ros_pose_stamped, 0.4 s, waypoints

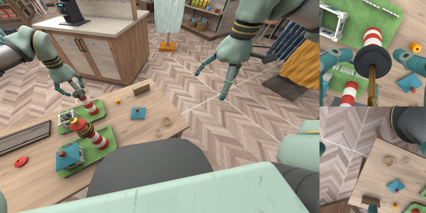R 383 -280 1082, 0 0 -100, -23 97 0, 142, tips 0 -82 147, 71 41 147, -71 41 147. L 570 344 948, 0 1 -100, 96 -28 0, 68, tips 0 42 147, 37 -21 147, -37 -21 147. Base. Camera 100 -12 1339, 61 -10 -79, -17 -99 0
right_pose: {position: {x: 0.3828, y: -0.2804, z: 1.0819}, orientation: {x: 0.117, y: -0.993, z: 0.002, w: 0.000}}
right_gripper: {position: 0.1421}
right_thumb: {thumb_x: 0.0000, thumb_y: -0.0818, thumb_z: 0.1467}
right_index: {index_x: 0.0707, index_y: 0.0408, index_z: 0.1467}
right_middle: {middle_x: -0.0707, middle_y: 0.0408, middle_z: 0.1467}
left_pose: {position: {x: 0.5698, y: 0.3442, z: 0.9476}, orientation: {x: -0.798, y: -0.602, z: -0.002, w: 0.003}}
left_gripper: {position: 0.0681}
left_thumb: {thumb_x: 0.0000, thumb_y: 0.0420, thumb_z: 0.1467}
left_index: {index_x: 0.0366, index_y: -0.0206, index_z: 0.1469}
left_middle: {middle_x: -0.0366, middle_y: -0.0208, middle_z: 0.1468}
base: {forward: 0.0000, left: 0.0000, turn_left: 0.000}

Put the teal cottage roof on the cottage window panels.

right_pose: {position: {x: 0.3829, y: -0.2807, z: 1.0819}, orientation: {x: 0.117, y: -0.993, z: 0.002, w: 0.000}}
right_middle: {middle_x: -0.0707, middle_y: 0.0408, middle_z: 0.1468}
left_pose: {position: {x: 0.5596, y: 0.3347, z: 1.0317}, orientation: {x: -0.798, y: -0.602, z: -0.002, w: 0.003}}
left_thumb: {thumb_x: 0.0000, thumb_y: 0.0423, thumb_z: 0.1467}
left_index: {index_x: 0.0366, index_y: -0.0204, index_z: 0.1470}
left_middle: {middle_x: -0.0365, middle_y: -0.0208, middle_z: 0.1469}
base: {forward: 0.0000, left: 0.0001, turn_left: 0.001}
